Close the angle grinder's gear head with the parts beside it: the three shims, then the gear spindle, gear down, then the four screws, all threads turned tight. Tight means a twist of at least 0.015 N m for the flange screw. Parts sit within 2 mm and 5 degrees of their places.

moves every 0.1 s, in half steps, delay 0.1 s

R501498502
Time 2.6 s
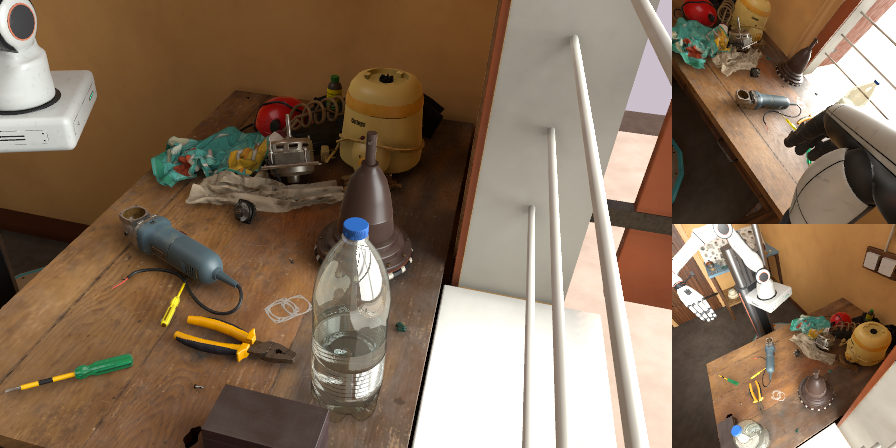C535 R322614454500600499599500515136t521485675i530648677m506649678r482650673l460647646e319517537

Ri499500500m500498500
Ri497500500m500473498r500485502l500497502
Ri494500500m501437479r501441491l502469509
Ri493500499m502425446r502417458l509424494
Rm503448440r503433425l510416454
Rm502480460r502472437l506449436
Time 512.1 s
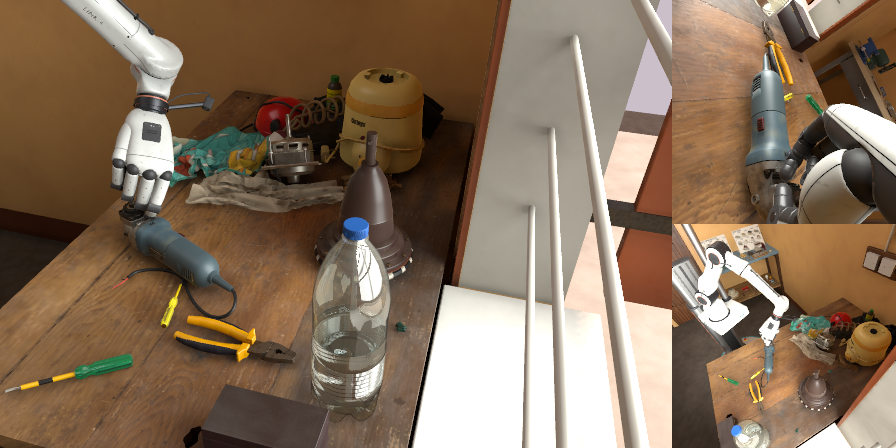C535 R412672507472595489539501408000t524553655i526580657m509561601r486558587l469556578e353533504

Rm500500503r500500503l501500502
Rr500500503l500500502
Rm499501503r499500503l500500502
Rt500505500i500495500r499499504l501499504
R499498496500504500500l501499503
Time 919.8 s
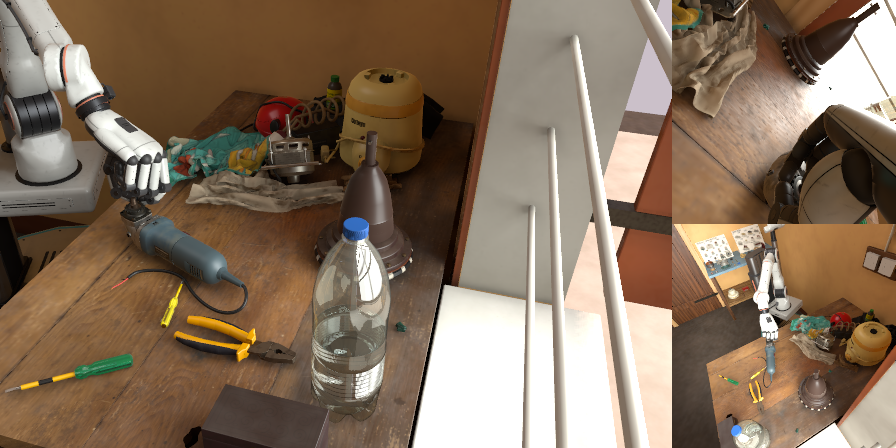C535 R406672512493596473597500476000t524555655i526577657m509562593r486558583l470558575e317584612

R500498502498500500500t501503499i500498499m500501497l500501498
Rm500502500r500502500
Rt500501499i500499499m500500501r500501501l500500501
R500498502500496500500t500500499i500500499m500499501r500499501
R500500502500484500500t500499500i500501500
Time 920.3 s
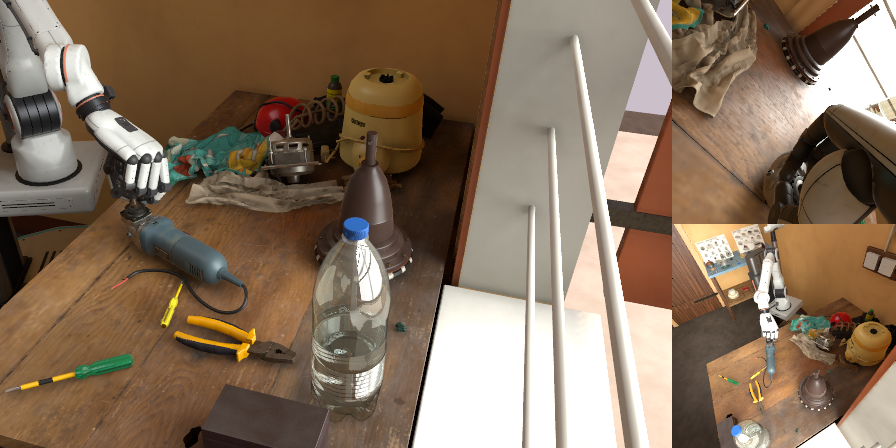C535 R406672512493596472597500477000t524555655i526577657m509562592r486559582l469559574e316584612

R498500501500468500500t500498500i500502500
R498500501500456500500t500497500
R498500501502448500500t500499500i500502500m500498504r500499503l501498503
R498498500502444500500m500500509r500500505l501498505
R498500500502440499500m500500509r500499505l500500505
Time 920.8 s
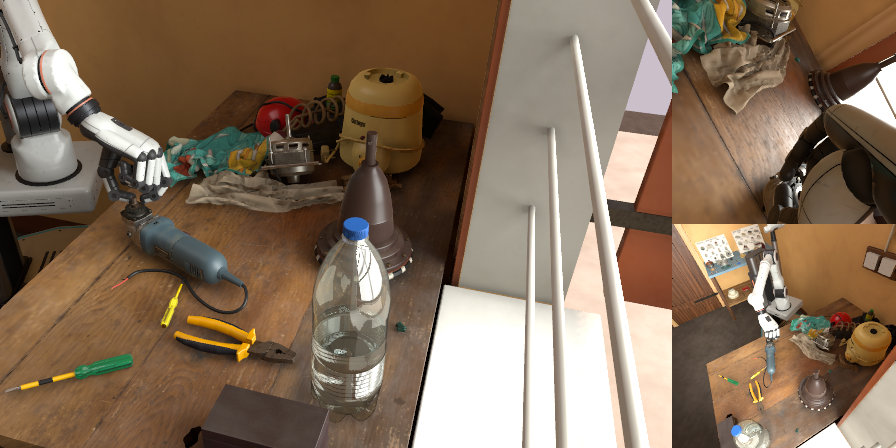C535 R406672512505595470598501520000t524553655i526580657m509560596r486557586l469557578e319585605

R498500500504440499500m500500503l500500504
R498500500504462501500m499500503r500500503
Rm499500503r500500503l500500502
R500500502502498500500r500500503l500500502
Rm500501503r500500503
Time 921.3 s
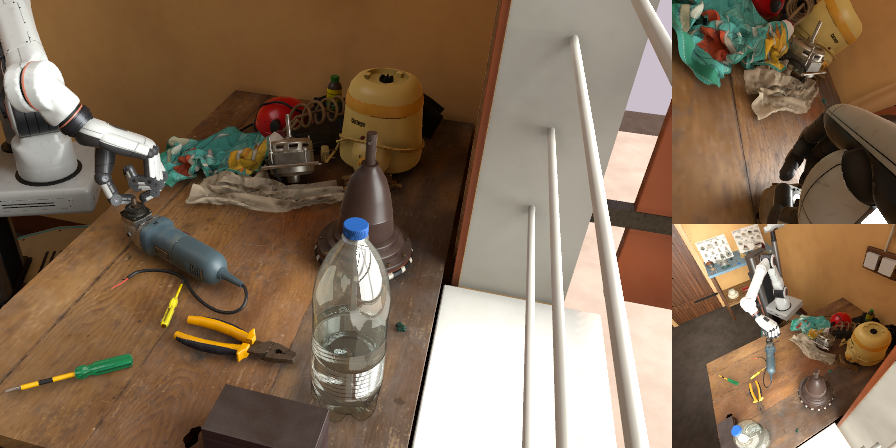C535 R407672512514596474588500547000t524554655i526580657m509561603r486557591l469557582e323588597

Rl501499502
Rt500502500i500498500r500501502
R498500500500502500500t500505500i500495500l501499501
R498500500500506500500i500495500
R500498502500526500500t500500499i500498500
R503498503500548500500t500501498i500498498m500501499r500500499l500500499
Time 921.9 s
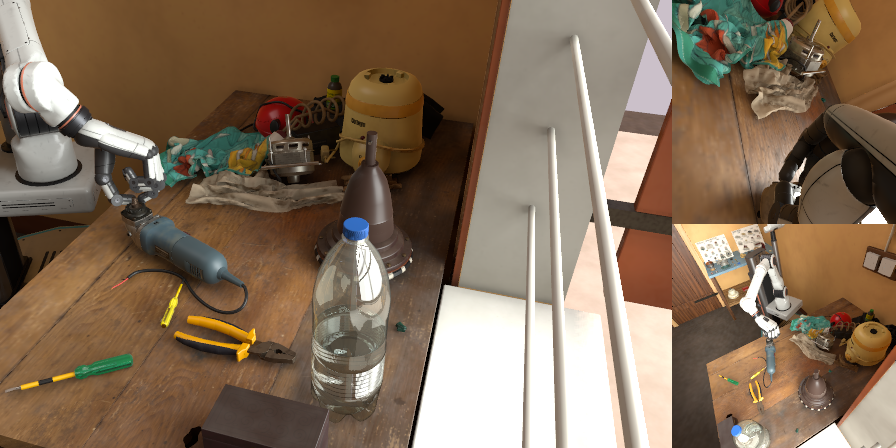C535 R407672512512596474590500543000t524556655i526578658m509561605r486557594l470556585e322587599

R501500502498560500500t501504497i501496497m500500496r500500496l500500496
R502498500498562500500t501506498i501495497m500500495l501500496
R500498502498554501500m500500495r500500496l501501496
R500498502496548501500m500500495r500500496l501501496
R502498500496542499500t502506497m500500496r500500496
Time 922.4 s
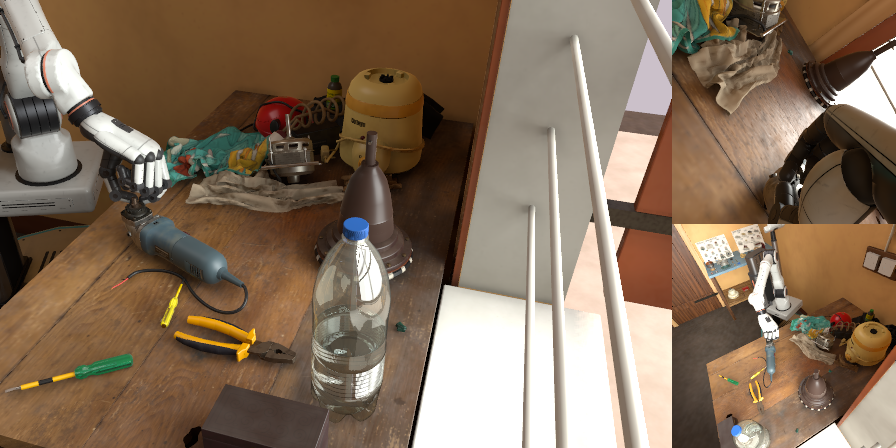C535 R406672512497596472600501491000t523556655i526577657m509562599r486557589l470556580e317585610

R502498500498526500500m500500496r500501496l500501497
R500498502m500500496r500501496l500501497
Rm500500496r499501496l500501497
Rt501504498i500497499m500501496r499501496l500501497
Rt501502498i500498499m500502498r499502498l500501499
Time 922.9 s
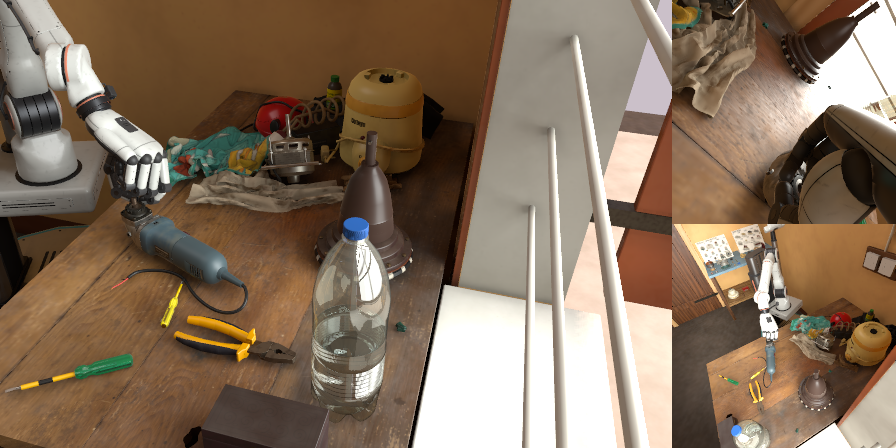C535 R406672512493596472597500475000t524556655i526577657m509562592r486558582l470558574e317584612

Rt501502499i500499499m500501500r500501500
R500500502498498500500t500501500i500499500m500499501r500500501l500500501
R500500502500494500500t500499500i500501500r500499501l500499501
R498500501500478500500m500499501
R498500501500462500500t500497500i500502500
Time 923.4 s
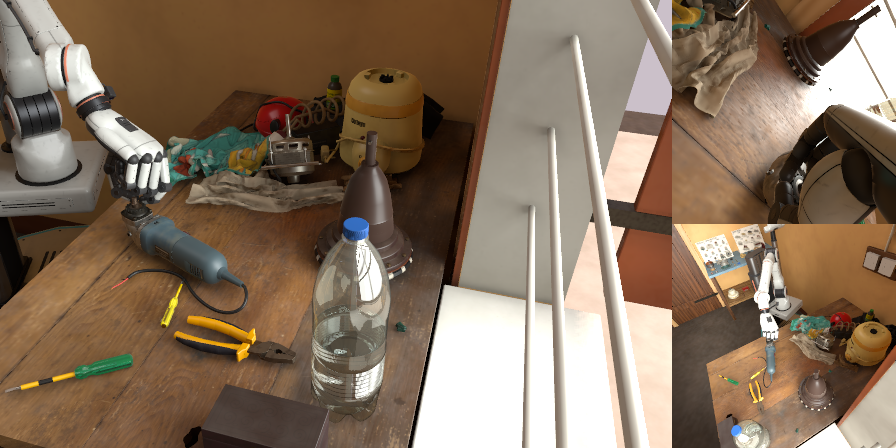C535 R406672512494596472598500480000t524555655i526578657m509562592r486558582l469558574e317584612

R498498501500452500500t500498500m500500502r500500502l501499501
R498500501502446499500m500500503r500499503l501499503
R498498500502440499500m500501506l501499505
R498500500502438499500m500500506r500500503l501499505
R498500500504444501500m499501506r500500503l501499506
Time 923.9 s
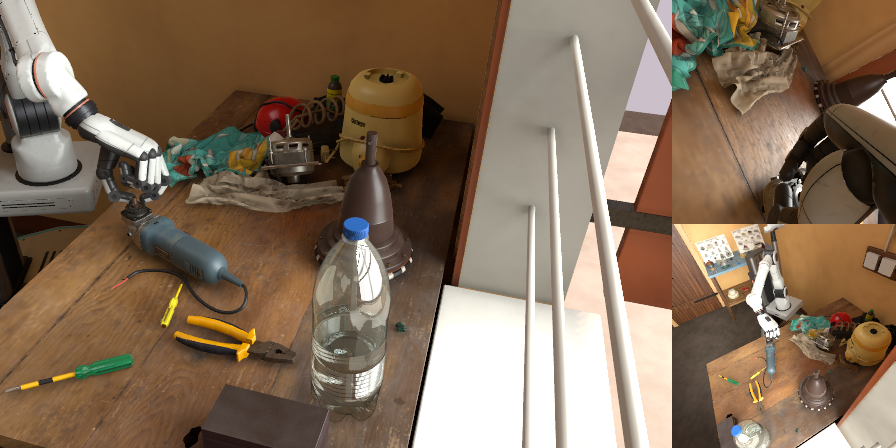C535 R407672513508595471596500529000t524553655i526580657m509562597r486557586l469556579e321586602

R498500500504468501500m499501505r500500503l501499504
Rm500500503r500500503
Rm500500503r500500503l500500502
Rr500500503
Rt500504500i500496500m500500503r500500503
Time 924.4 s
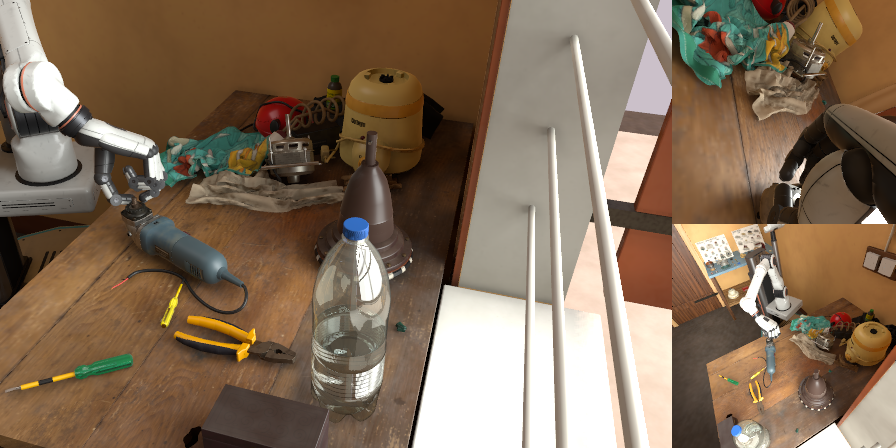C535 R407672513514596474588500547000t524553655i526580657m509562603r486557591l470555584e323588597

R500500500500502500500t500505500i500495500
R500500500500510500500i500495500
R501498502500534500500t500500499i500499499
R501500502498554500500t501503497i501497497m500500498r500500498l501500498
R502500500498562500500t501505496i501495496m500499495r500500496l501500496
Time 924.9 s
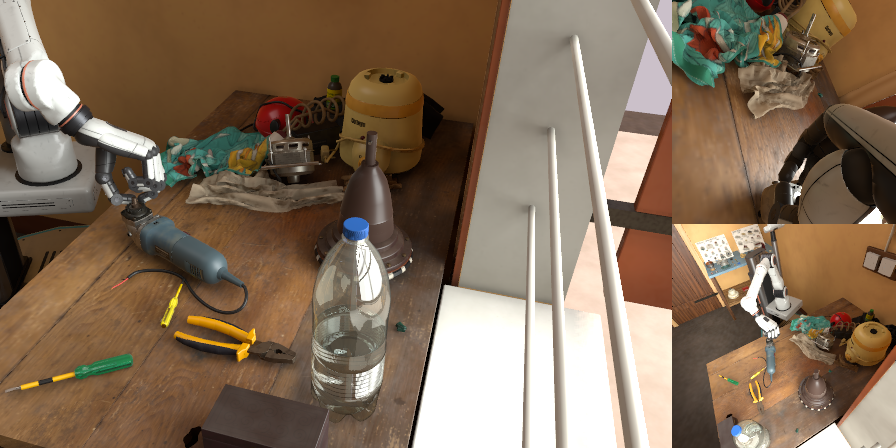C535 R407672512509596473595500531000t524555655i526577657m509562605r486557593l470555585e321586603

R502498500498560500500r500500496
R500498502498554501500m500500495r500500496l501501496
R500498502496548501500t501506498i501495498m500500495r500500496l501501496
R500498502496540499500m500500496r500501496
Rm500500496r500501496l500501497
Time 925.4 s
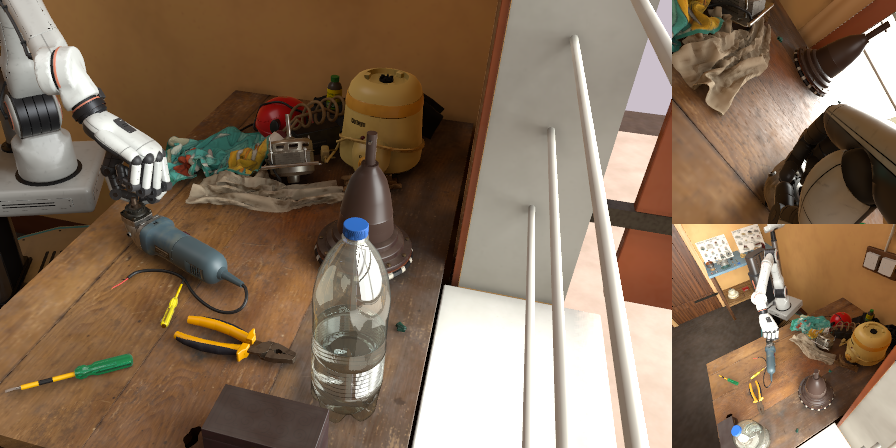C535 R406672512494596472598501480000t524555654i526577656m509561597r486557586l470556578e317584612

R500498500498504500500m500500496r500501496l500501497
Rt502505498i501496498m500500496r499501496l500501497
Rt501503498i500498499m500501496r499501497l500501497
R500498502m500502499r499502499l500501499
Rm500501501r500502501l500500501
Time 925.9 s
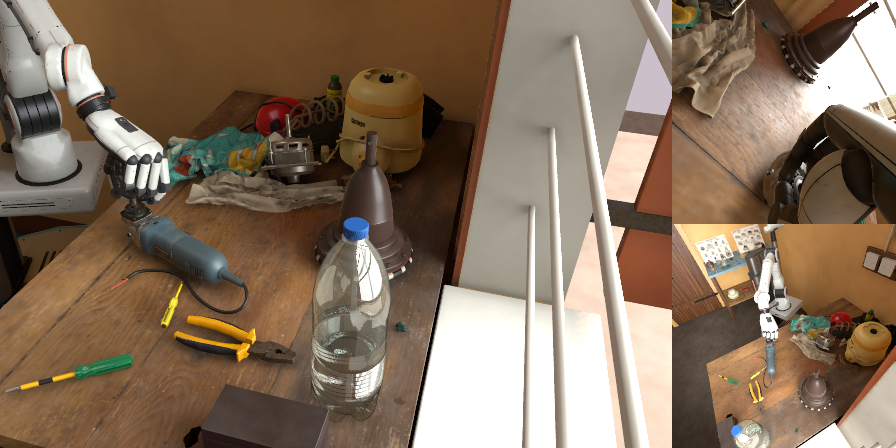C535 R406672512493596472597500475000t524555655i526577657m509562591r486558581l469558574e316584612

Rt500501499i500499499r500500501
R500498502500498500500t500501500i500499500m500499500r500499500l501500500
R500500502500490500500t500499500i500501500m500499499r500499499l500500499
R498500501500472500500t500498500i500502500
R498500501500458500500
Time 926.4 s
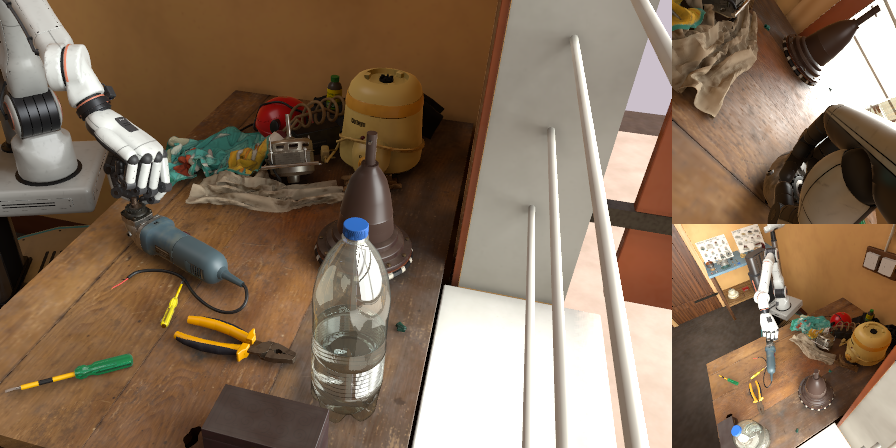C535 R406672512494596472598500481000t524555655i526578657m510562591r486558581l469558574e317584611

R498498501502450500500i500502500m500500503r500499502l501499502
R498500501502444499500m500500508r500497504
R498500500502438499500m499500509r500499508l501498508
R498500500502436500500m500500503r500500507
R498500500502450500500m500500503r500500504
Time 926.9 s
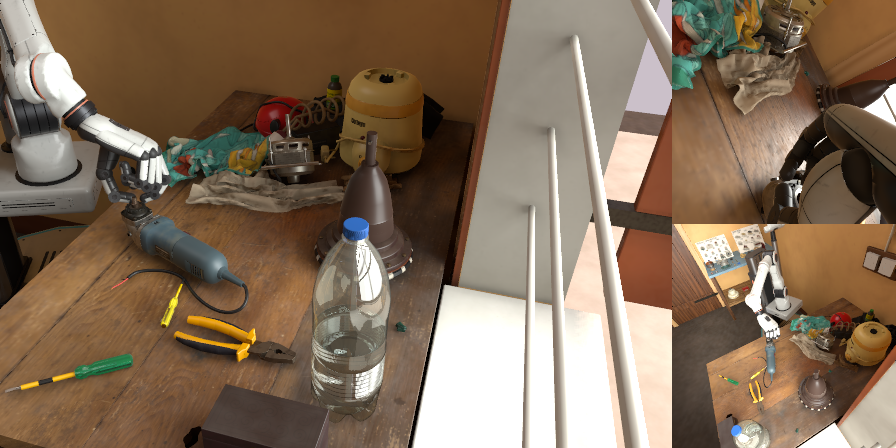C535 R407672512509595471595500533000t524554654i526580657m509562599r486556588l469556580e321587600

R498500500504476499500m500500503r500500503l500500503
Rr500500503
Rm500500503l501500502
Rm500500503r500501502
hold
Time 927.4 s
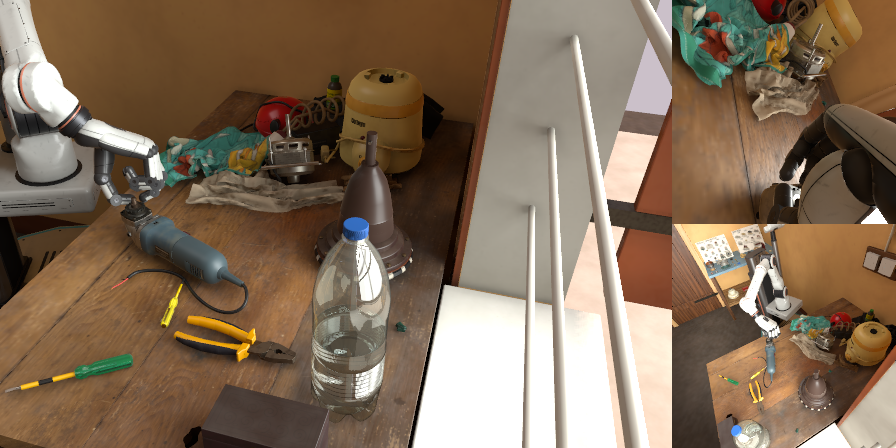C535 R407672512514596475588500548000t524553654i526580657m509561603r486557593l470556584e323588597

Rt500505500i500495500m500501502
R500500502500502502500
R501500502500518502500t500499500i500495500
R502500500498542500500t500501499i500499499m499500500
R502498500498558500500t501504498i501497498m500500497r500500497l500500498
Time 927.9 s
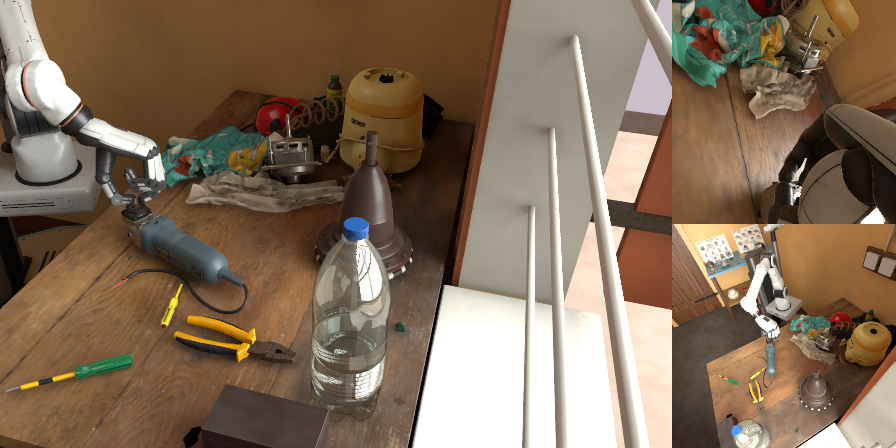C535 R407672512509596473594500534000t524554655i526576657m509562605r486557594l470556585e321587601

R500498502498560500500t501507497i501496497m500499495r500500496l500500496
R500498502498558500500m500500495r500500496l501500496
R500498500498552501500i501494497m500500495r500500496l501501496
R500498500496548501500m500500496r500500496l501501496
R500498502496536499500m500500496r500501496
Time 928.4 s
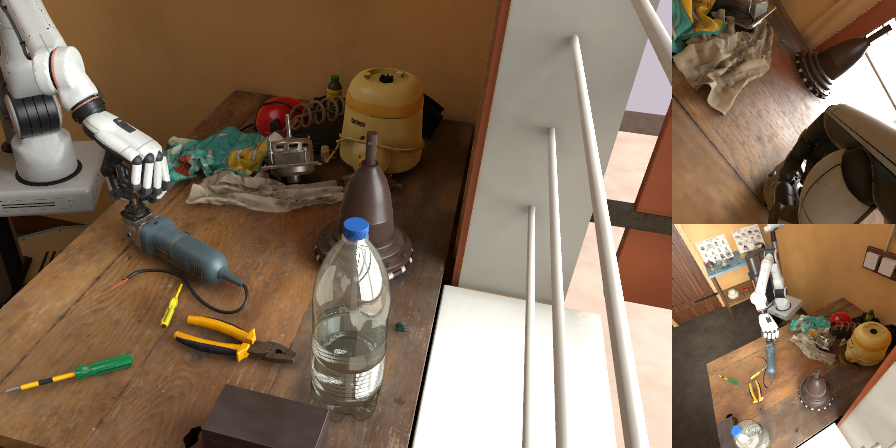C535 R406672512494596473598501482000t524555655i527577657m509562598r486557587l470557578e317584611

R501498502t502507497m500500496r499501496l500501497
R500498502498504500500m500500496r499501496l500501497
Ri501495497m500500496r499501496l500501497
Rm500501496r500501497l500501497
hold
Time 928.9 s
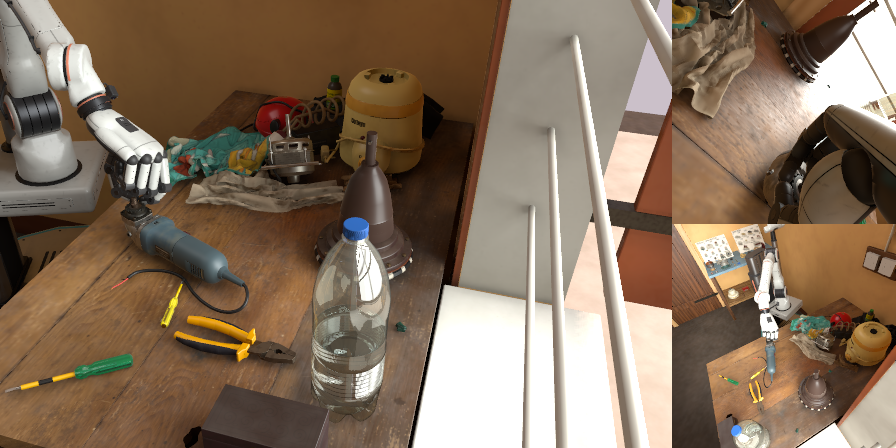C535 R406672512492596472597500474000t524556655i527577657m509562591r486558581l469559574e316584612

R500498500m500502498r500502498l500501499
Rt501504498i500497498m500501500r500501500
R500498502500498500500t500501500i500499500m500499501r500499501l500500501
R500500502500488500500t500499500i500501500
R500500502500470500500t500498500i500502500
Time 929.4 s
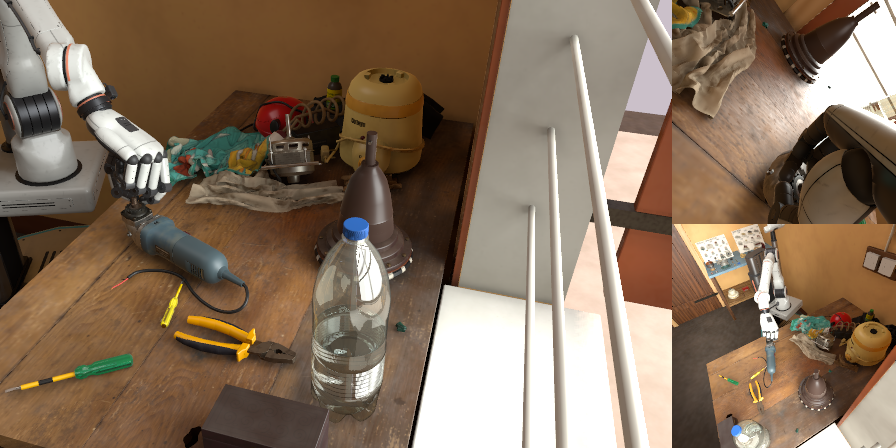C535 R406672512493596472598500478000t524556655i526577657m509563591r486558581l469559573e317584612

R498500501500458500500t500497500i500503500
R498500501500452498500t500498500m500499506r500499503l501498503
R498500501502444499500m500500509r499501506l500499504
R498500500502438500500m500500509r500500506l501497507
R498500500502436500500i499500500m499500508l501498506
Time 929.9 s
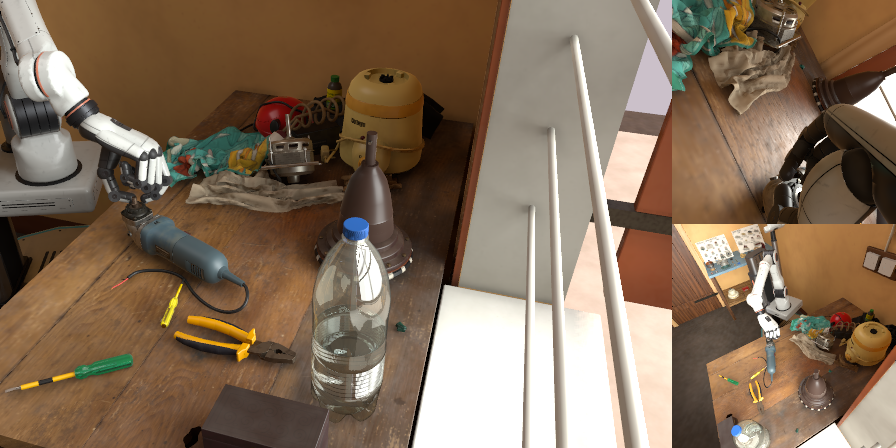C535 R407672512508595471596501527000t524553655i526580657m509562599r486558587l469557578e320586604

R498500500504448499500r500500503l501499505
R498500500504474499500m500500503r500500503
Rm500501502r500500503l500500502
Rr500500503
hold
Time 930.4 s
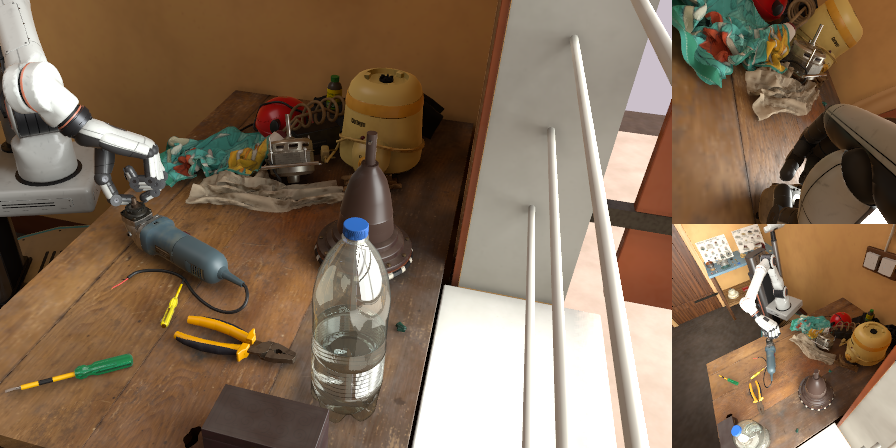C535 R407672512515596474587500548000t524553655i526581657m509562605r486558592l469556584e323588597

Rt500505500i501494500r500499502l501500501
R500500502500502502500
R500500502500514502500t500505499i501494499
R501500502500536500500t500501499i500498499
R501500502500554500500t500503498i500496497m500500498r500500498l500500498
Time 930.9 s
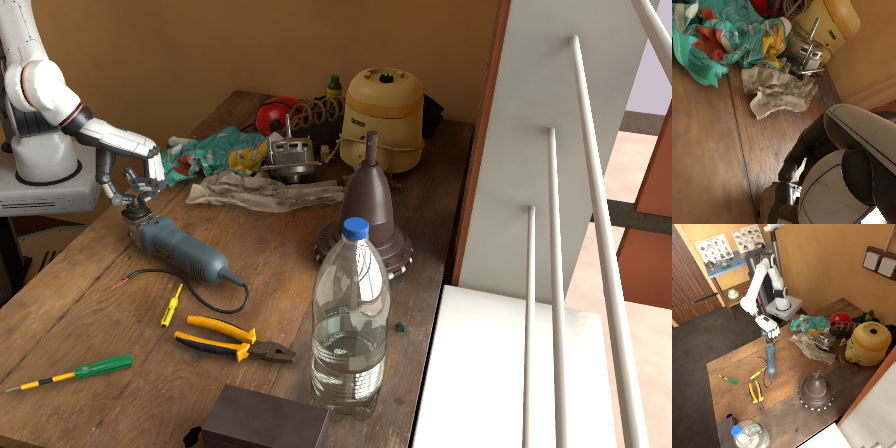C535 R407672512510596474593500536000t524555655i526577658m509562605r486557594l470556585e322587600

R500500500498562500500t501505497i501494497m500500495r500500496l501500496
R500500500496560499500t502506497i501494497r500500496
R500500502496554501500m500500495r500500496l501501496
R500500502498548501500m500500496r500500496l501501496
R500498500498530500500m500500496r500500496
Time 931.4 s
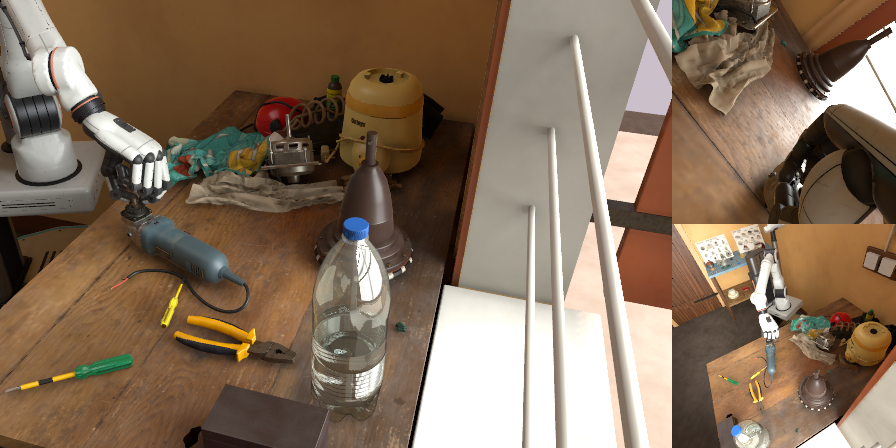C535 R406672512494596473599501483000t523555655i526576657m509562598r486557588l470556579e317585611

Rm500500496r500501496l500501497
Rt502507496m500500496r499501496l500501497
R500500502498500500500t502505497i501497498m500500496r499501496l500501497
Rt501504498i500498499m500501497r499502498l500501498
Rm500501499
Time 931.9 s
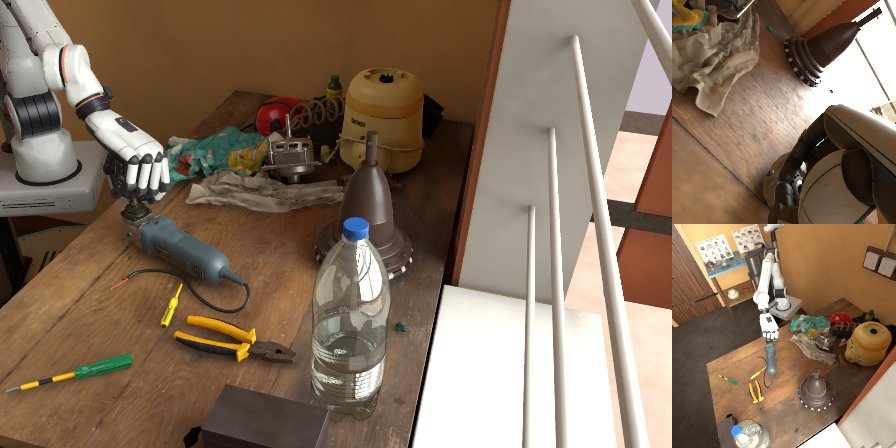C535 R406672512494596472598500478000t524555655i526576657m509563592r486558582l470558574e317584612

Rm500500502r500502501l500500501
Rr500501502
Rt501503498i500498499
R500498502500498500500t500501499i500499499m500500499r500499500
R500500502500496500500t500499500i500501500r500499498l500500499
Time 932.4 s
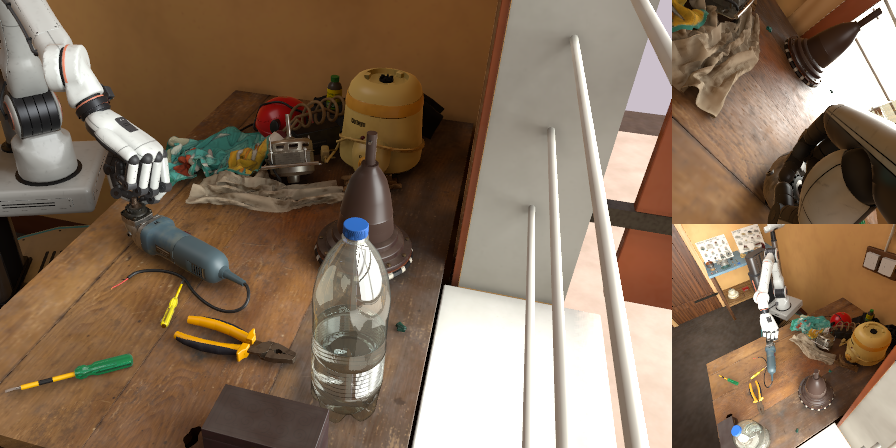C535 R406672512494596472598500479000t524555655i526577657m509563593r486559583l469558575e317584612

R498500501500482500500i500501500
R497500503500462500500t500498500i500502500r500500499
R498498501500450500500i500502500
R498498501502444499500i499502500m500500502r500500502l501500502
R498498500502440499500m500501505r500499506l500500504
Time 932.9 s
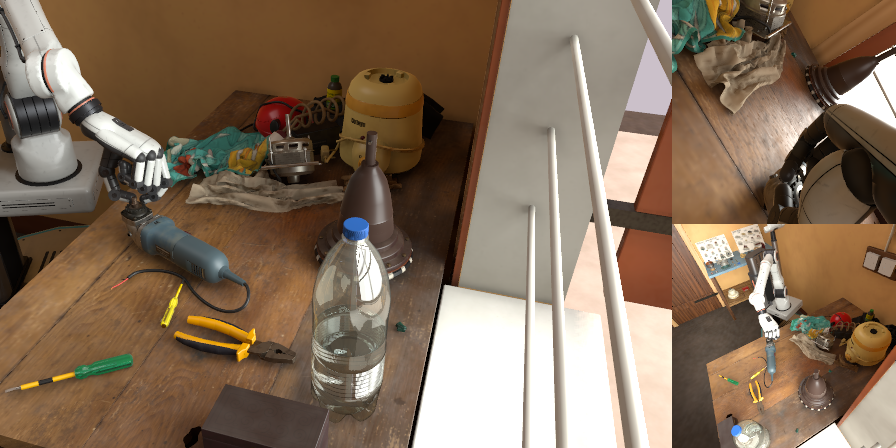C535 R406672513504595470599500514000t524553655i526579657m509562593r486559582l469558575e319585607

R498500500502438500500i500501500m500500506r500499506l500500505
R498500500504446501500m499501506r500500503l501498507
R500500500504470499500m499501505r500500503
R500500500502492500500m500500503r500500503l501498504
Rm500500503r500500503
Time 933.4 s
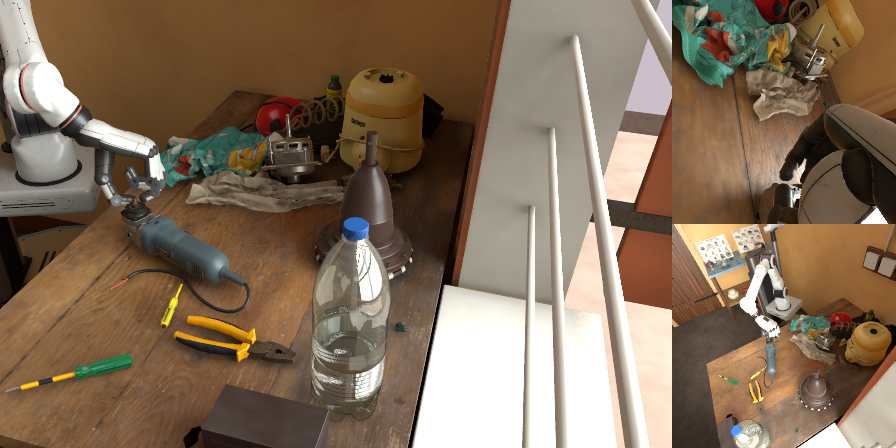C535 R407672513514595474587500549000t524553655i526581657m509563601r486558590l470556583e323588597

R500498502502500500500r500500503
Rm500500502
Rm500499502
Rt500504500i500496500m500499503r500500501
R500500502500502500500t500505500i500495500
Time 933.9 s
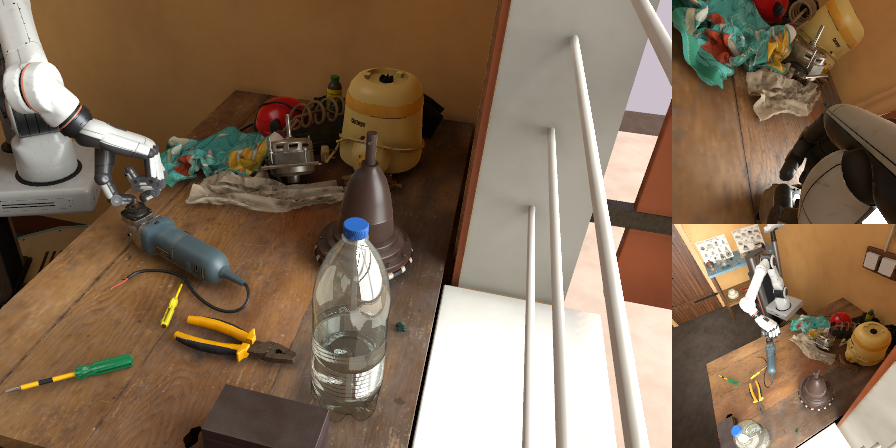C535 R407672513514596475587500549000t524554655i526580657m509562605r486557593l470555584e323588596

R500500500500512500500t500505500i500495500m500500501
R501500502500534500500t500501499i500499499
R501500502498552500500t501502498i501497498m500500497r500500498l500501498
R501500502498562501500t501505497i501495497m500499495r500500496l501501496
R502498500498562501500i501495497m500500495r500500496
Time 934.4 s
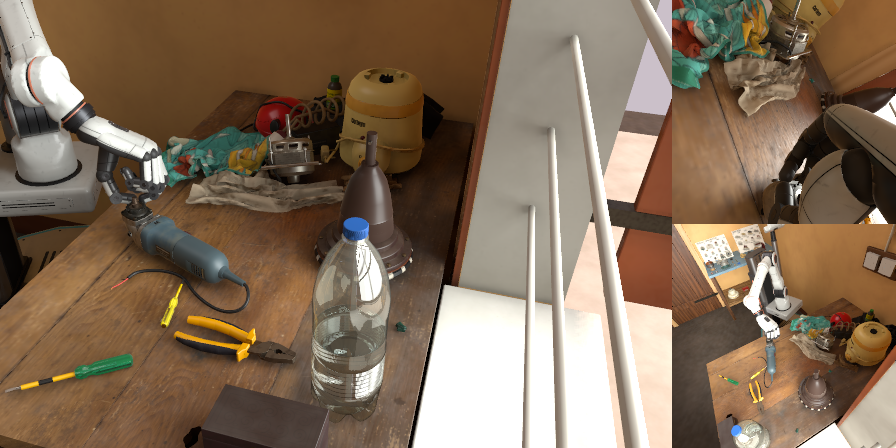C535 R407672512504596472599501516000t524555655i526577657m509561602r486557591l470556582e320586605

R500498500496556499500t502506497i501494497m500500495r500500496l501501496
R500498500496550499500m500500495r499500496l501501497
R500498502496536499500m500500496r499500496l501501497
R500498502496516499500m500500496r500501496l500501497
Rt501506497m500500496r500501496l500501497
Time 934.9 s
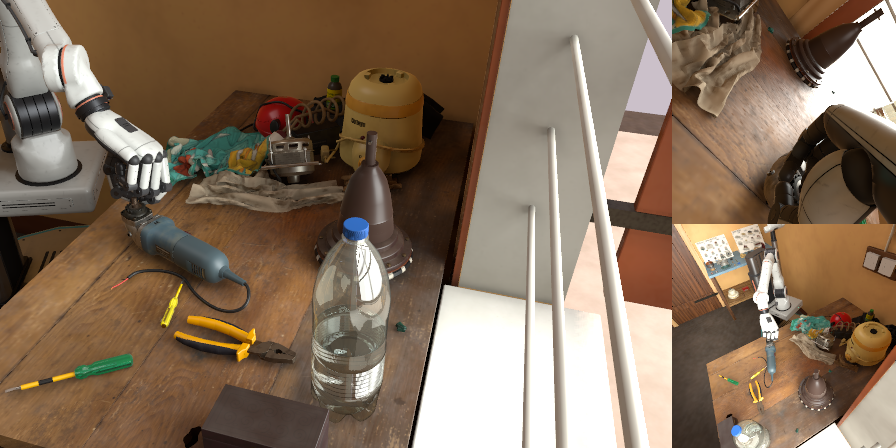C535 R406672512493596472597500478000t524555655i526577657m509562595r486558585l470558577e317584612

Rm500500496r500501496l500501497
hold
Rt500503499i500497499r500500499
R500498500500498500500t501500500i500499500m500500502r500500502l500500502
R500500500500486500500t500499500i500501500
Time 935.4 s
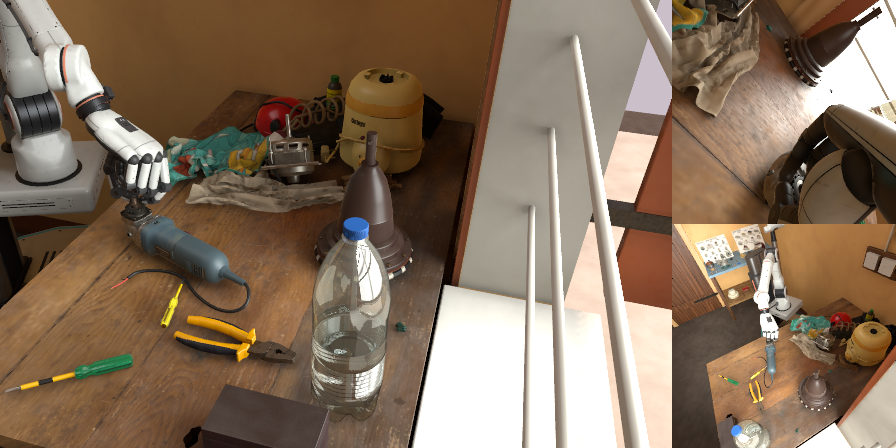C535 R406672512494596472598500478000t524555655i526577657m509561591r486558582l469559574e317584612

R498500501500468500500t500498500i500502500
R498500501502456500500
R498498501502446499500i500502500m500500503r500499502l500499501
R498498500502442499500m500498505r500499503l500499502
R498500500502440499500m500498505l501497505
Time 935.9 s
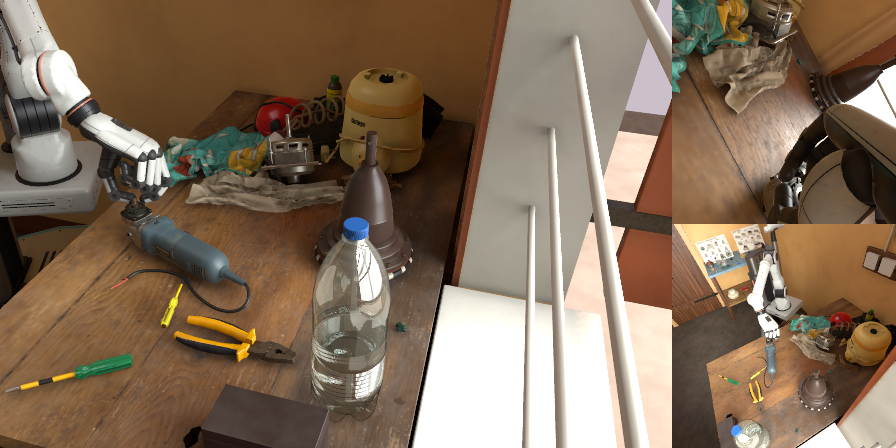C535 R406672512506595471598500521000t524553655i526580657m509561596r486557585l469558577e320586605

R498502500502440500500m500498505r500500503
R498500500502458500500m500500503r500500503l501499505
Rm500500503r500500503l500500503
R500500500504498501500m500501502r500500503l500500503
Rm499501502r500500503
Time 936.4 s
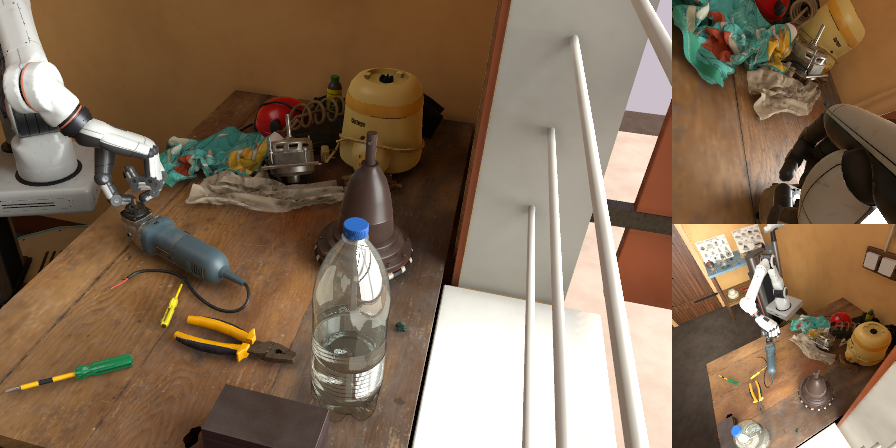C535 R407672512514596474587500549000t524553655i526580657m509559602r486557590l469555583e323588596

R500500502m499501502r500500503
R500500502500500500500t500502500i500498500m500502503
Rt500505500i500495500m500502503
R500500502500504500500i500495500
R500500502500524500500t500500499i500499499
